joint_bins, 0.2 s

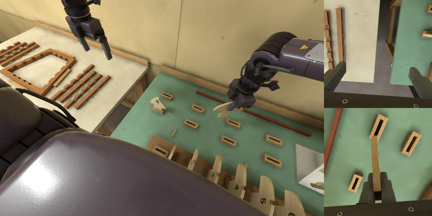R joints 111 17 -120 86 -67 21 38, 531 -85 168, 0 0 -100, -87 -49 0, 9. L joints -5 135 -5 100 -69 42 108, 407 484 331, 0 0 -100, 0 -100 0, 110. Torso joints 810. Base. Head 28 57. Camera 117 35 647, 47 25 -85, 47 -88 0

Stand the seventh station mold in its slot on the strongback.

142 154 119 153 131 126 82 0 128 128 128 128 128 128 128 255 128 128 128 128 128 128
